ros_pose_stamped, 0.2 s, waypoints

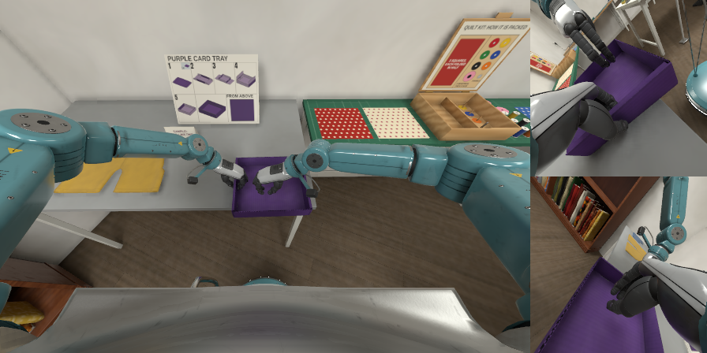R 426 -3 83, 2 13 -99, 11 99 13, 11, tips 15 33 125, 21 59 126, 4 59 125. L 483 113 24, 0 2 -100, -4 100 2, 4, tips 15 -40 123, 21 -58 124, 5 -59 124. Base. Head 0 55. Camera 124 0 600, 57 0 -82, 0 -100 0
right_pose: {position: {x: 0.4257, y: -0.0033, z: 0.0826}, orientation: {x: 0.053, y: 0.996, z: 0.067, w: 0.005}}
right_gripper: {position: 0.0113}
right_thumb: {thumb_x: 0.0152, thumb_y: 0.0328, thumb_z: 0.1247}
right_index: {index_x: 0.0207, index_y: 0.0589, index_z: 0.1257}
right_middle: {middle_x: 0.0040, middle_y: 0.0593, middle_z: 0.1254}
left_pose: {position: {x: 0.4831, y: 0.1128, z: 0.0236}, orientation: {x: -0.021, y: 1.000, z: 0.011, w: 0.001}}
left_gripper: {position: 0.0036}
left_thumb: {thumb_x: 0.0150, thumb_y: -0.0400, thumb_z: 0.1225}
left_index: {index_x: 0.0213, index_y: -0.0583, index_z: 0.1243}
left_middle: {middle_x: 0.0050, middle_y: -0.0590, middle_z: 0.1241}
base: {forward: 0.0000, left: 0.0000, turn_left: 0.000}
head: {pan: 0.000, tilt: 0.961}

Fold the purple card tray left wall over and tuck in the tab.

right_pose: {position: {x: 0.4157, y: 0.0617, z: 0.0926}, orientation: {x: 0.040, y: 0.996, z: 0.080, w: 0.003}}
right_gripper: {position: 0.0080}
right_thumb: {thumb_x: 0.0152, thumb_y: 0.0348, thumb_z: 0.1247}
right_index: {index_x: 0.0207, index_y: 0.0586, index_z: 0.1258}
right_middle: {middle_x: 0.0040, middle_y: 0.0583, middle_z: 0.1254}
left_pose: {position: {x: 0.4821, y: 0.1126, z: 0.0237}, orientation: {x: -0.017, y: 1.000, z: 0.011, w: 0.001}}
left_gripper: {position: 0.0000}
left_thumb: {thumb_x: 0.0175, thumb_y: -0.0627, thumb_z: 0.1122}
left_index: {index_x: 0.0201, index_y: -0.0419, index_z: 0.1173}
left_middle: {middle_x: 0.0050, middle_y: -0.0501, middle_z: 0.1194}
base: {forward: 0.0002, left: 0.0000, turn_left: 0.000}
